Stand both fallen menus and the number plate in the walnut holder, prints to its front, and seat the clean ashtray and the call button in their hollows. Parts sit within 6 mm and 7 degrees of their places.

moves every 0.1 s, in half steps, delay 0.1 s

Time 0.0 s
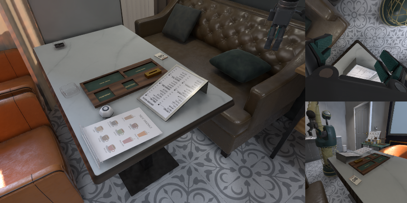C542 R624600451499600500451500413112e650472357

hold
B504500499
B513500497
B525500494
B536500491
R496502502 B546499488
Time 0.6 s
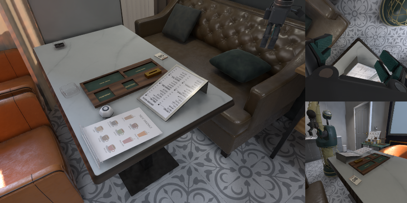C542 R621600454499600501451500413112e646472360

B554499486
B560499487
B563499486
B563499486
B561499487
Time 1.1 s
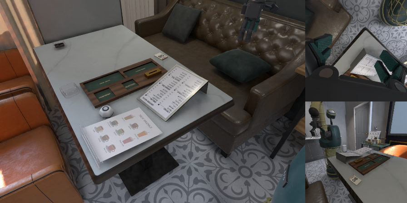C542 R605600471499600500446500416112e625472375

B555499487
B547500489
B537500493
B525500493
B513500497
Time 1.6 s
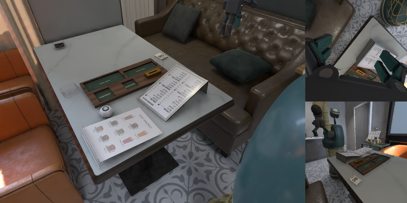C542 R589600488500600500442500418112e606472391

B506500505
B507500519
B512500535
R489502501 B517501549
B520501560
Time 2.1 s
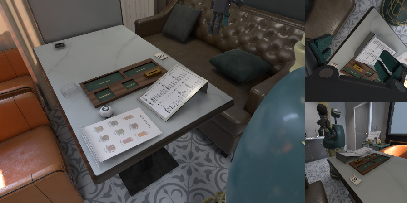C542 R571600490499600500448500414112e597472394

B522502565
R499498498 B524502566
B523502562
B520501554
B515501541
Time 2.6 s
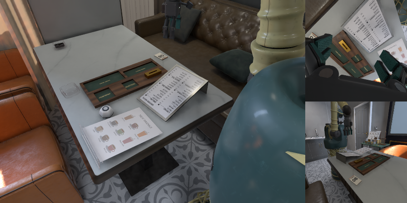C542 R516600483500600500470500404112e564472397

R506496499 B510501527
R506498499
R505500502
hold
R502498499
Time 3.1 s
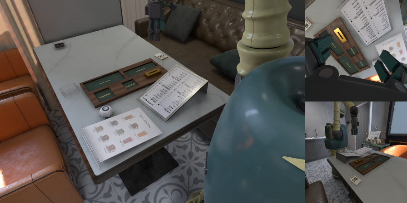C542 R503600480499600500477500403112e553472396

hold
hold
hold
R500516509494520487460 B500500500
R500534518490540474460
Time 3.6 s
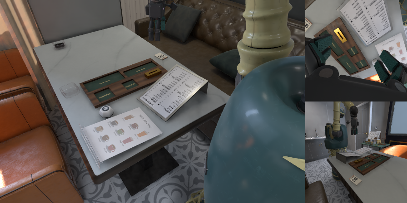C542 R503600480500600500475500403112e553472396

R496546524491550467460e375544525
R501546526492554464460e370556530
R507542525495554460472e361570527
R504544522499554456500e377574533
R504546522502556453500e420566560
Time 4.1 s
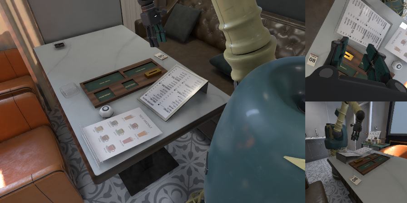C542 R503612487530594484433509427048e520485402

R510548526507558448500e451562585
R514550529512562441500e463568601
R510552526519562436500e468576606
R507552525523560432500e473584608
R511548524526552433500e477586597
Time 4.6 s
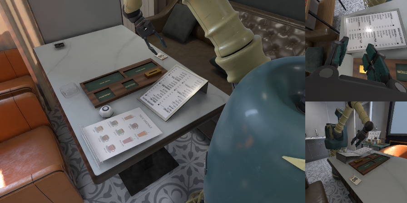C542 R505626494562571467421557476048e504504425

R510542522529544438500e448594559
R508538516529538440500e415606522
R504536514529534440500
R504538514531530439500
R507538515530526442500
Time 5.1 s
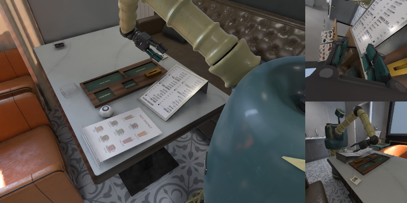C542 R508637499579540453467592521048e487532438

R505532511526520448500
R502520504517512466500
R502506499507504486500
hold
hold
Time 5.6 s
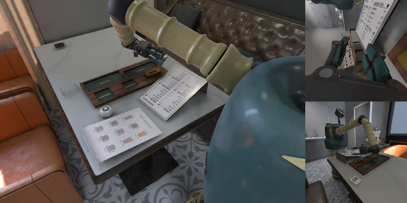C542 R509643502582521448501592539048e474556438

hold
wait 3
R499498498
hold
hold
R502532495
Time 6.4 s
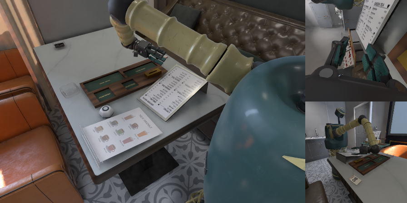C542 R508643502583521448501592539048e474556438

R507564488503500501500
R519572480
R532556470501500502500
R550532457e499492494
R562512449e502470486
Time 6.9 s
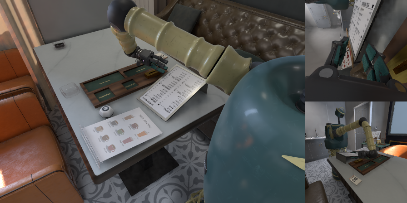C542 R512657498582522448501592540048e472563439

R569504444
R564502448
R538500469
hold
R500498500
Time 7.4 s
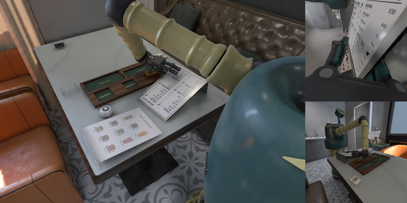C542 R528659485582523448500592540048e472557435

R500498500500500500460
R501498497500500500460
R501498497500500500460
R499498498500500500470
hold
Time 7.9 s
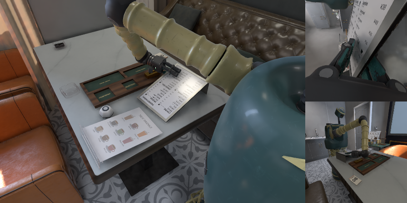C542 R528659485582521447501592539017e472557435

hold
R501504502
hold
hold
R501474502504500498500
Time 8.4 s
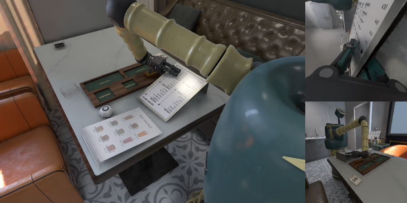C542 R528659485582518446502594534013e472558437

R501440502494506492500
R497412499489518501500
R494396496489528518500e558404521
R484396494498528534500e575374514
R472410491510526544500e576372498
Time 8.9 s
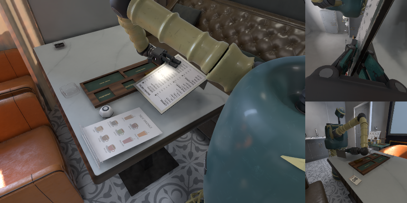C542 R527642485574514434504597526006e479547439

R451434490513526547500e572388489
R439458487511528548500
R435478488507528548500
R435490488507530548500
R434498487505530548500
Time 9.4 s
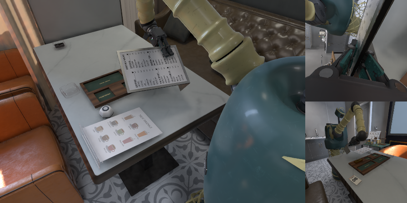C542 R514627482541548422473588540006e497520437

R434502487505530548500
R435504488503532549500
R435506488501532550500
R437504488499532549500
R435502488499532549500
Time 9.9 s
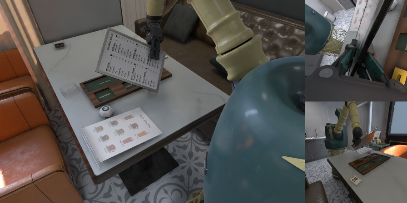C542 R496629479492560420454568556006e515508442

R430502486497532550500
R425504486495530551500
R419506487493530552500e575516562
R411508489493530552500e568534570
R404514498491528551500e562558586
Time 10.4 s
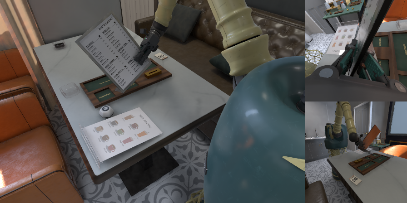C542 R476631476445543429447548570006e534507455

R401526515492524548500e547584597
R412540539494518534500e517596585
R425552557495510518500e488594565
R436556567500504509500e473592550
R445556572e468588541
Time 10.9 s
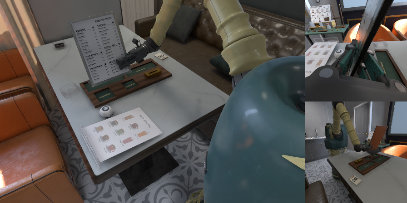C542 R452641483423517438447536577006e541528475

R458548561e471578533
R467534548e478560524
R481516526
R494502507
hold
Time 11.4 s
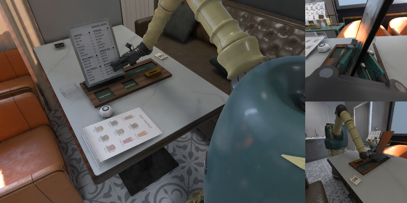C542 R441653498422516439447535577006e533544482

hold
hold
hold
R500496496500500504500
hold
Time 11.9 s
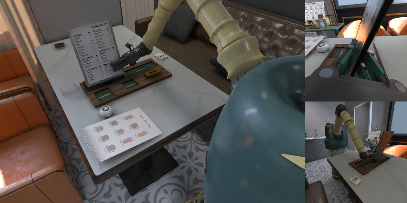C542 R441653498422516439447534577006e533544482

hold
R500498500
hold
hold
R500494496498500505500
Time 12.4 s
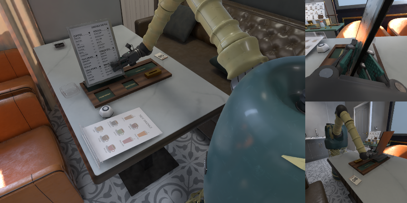C542 R441653498422516439447534577006e533545482

R500496496495500509500
R501506497497500508500
R500516500
R500520500
R502516499
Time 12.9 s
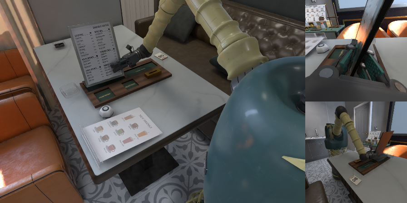C542 R441655497422512439446534577006e534548484

R506506499
R510500502
R504498500504500498500
R498498496505500496500
R493498499505500497500
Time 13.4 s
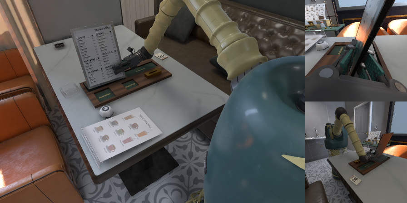C542 R442658498422513439446534577006e534550485

R490500502505500502500
R496510497511500510500
R507518490518502514500e504506505
R509514491512502512500e504502503
Re504504503
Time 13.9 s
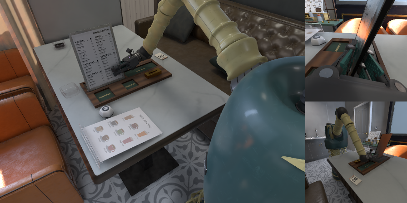C542 R441661497421518441446524580006e532550484

hold
hold
R501498497500500500524
hold
hold
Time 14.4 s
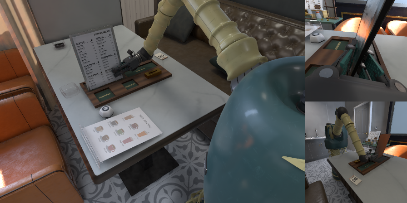C542 R441661497421518442446522581007e532549484

hold
hold
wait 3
R500500500
hold
hold
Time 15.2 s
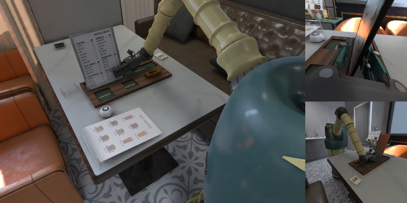C542 R441661497421518442445522581031e532550484

hold
R528480522509496487500
R557460546518492472500
R567448555523490465500
R565450549523490465500
R565448531525488468500e472428440
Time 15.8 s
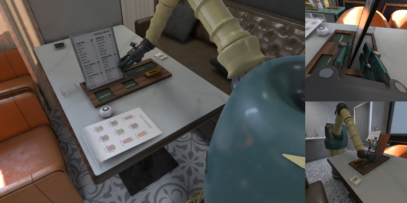C542 R452655506428537441446522581031e531538477

R570446509525486473516e475426437
R568450475523486483500e489426439
R563458446518488492500e503426439
R562462434517486494500
R557466438515486495500
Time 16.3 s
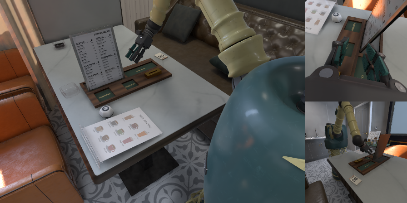C542 R469643504443562446441516579046e528517461

R534478460509492496500
R512490483
hold
hold
R501498497 B499500499
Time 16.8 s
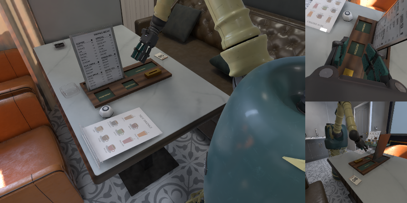C542 R477638496448567447437512577047e530507452

B492500493
B478500481
B464501468
R511494499 B453502457
R508494498 B446502452
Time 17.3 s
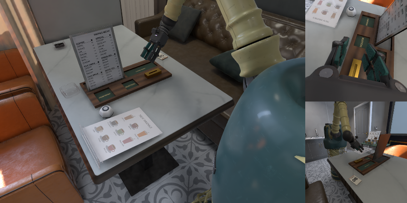C542 R490639498447567449440513579047e546507452

B444502452
B447502453
B454502459
B466501470
R493502499 B480500485
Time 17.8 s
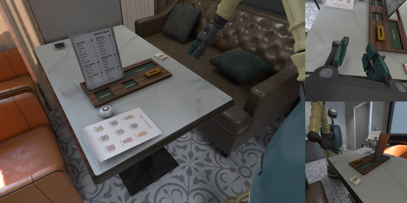C542 R558638502437567460456512589047e598507448

R487502500
hold
R497500499
hold
hold
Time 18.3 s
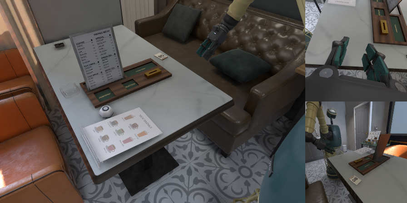C542 R567638501436567462459512590047e606507446

hold
R475504483519500509500 B500500500
R449510466537498518500
R431510451551492525500
R417512446561486527500e576480493
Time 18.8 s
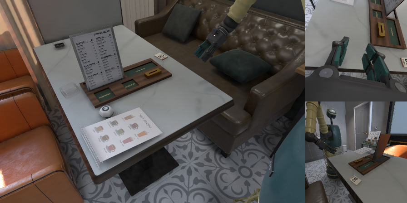C542 R562640498432567471458497591047e610504444

R417514444561478527500e581496508
R422512441559472523500e584516525
R423510439558466521500e583530536
R419508434562456520500e569542543
R416508429566450518500e548550546
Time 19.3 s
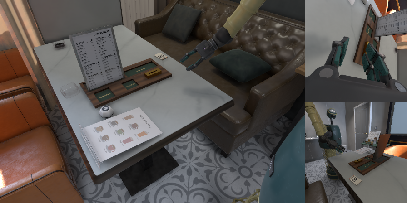C542 R540643483421560490448441562046e631505448

R415508423568444513500e524548542
R416506415569438510500e501542535
R420506414570434509500e482534528
R425506414571434506500e471528522
R428504412571434506500e476532524
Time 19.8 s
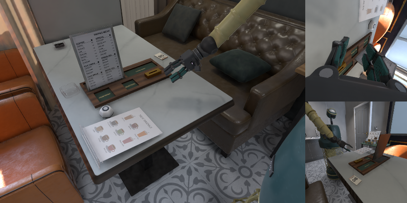C542 R517645462421559483444419483047e636517458

R434504410571436506500e488550536
R440504409570438507500
R445504411568440508500e510602564
R449504409570442509500e482592550
R445504402574442512500e446564532
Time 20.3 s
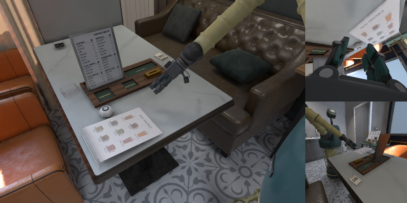C542 R500647438429567481480454413047e633535470

R445504391575444514500e416542515
R447506386576446517500e394524499
R452508383576452517500e373510484
R454510382575460518500e356508470
R459512389568472519500e350512462
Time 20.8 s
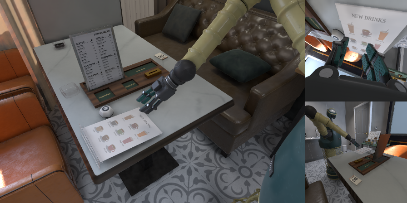C542 R486649410427568495529524407046e608543471

R468512402557482518500e354506447
R473510413551488516500e355496431
R476510421546494514500e355496415
R479512422542500514500e356500404
R481512425541502516500e357506392
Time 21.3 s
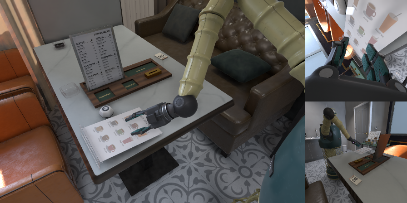C542 R477652384418555516536571439047e568542455

R480514428540504515500e363516381
R480514430538510515500e370526377
R484514432536514516500e379536369
R484514432536516516500e390542368
R484512432534518517500e403552367
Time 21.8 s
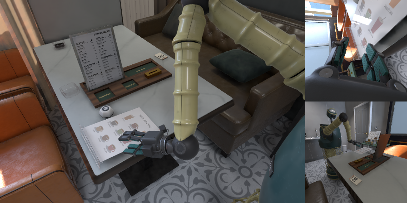C542 R472656365414533538521592468047e533547423

R487514433532520516500e416558372
R493510457520514510500e449542414
R497502484509506505500e481518469
hold
hold
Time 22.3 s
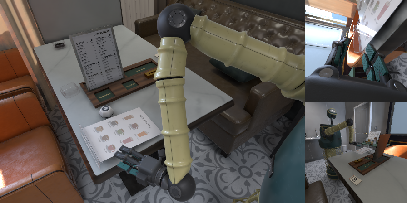C542 R469658352417514554508599487047e516558398

hold
hold
R493528508
R483552515501502502500
R470548521
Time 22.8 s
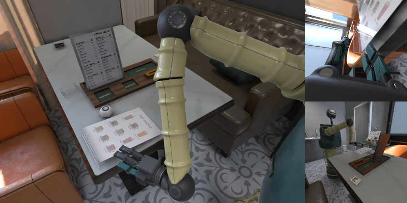C542 R468660353417514554508599487047e515559398

R462528527e499518512
R459512530498500501500e506506522
R458504533e508496518
R455500532e508494518
R460500528
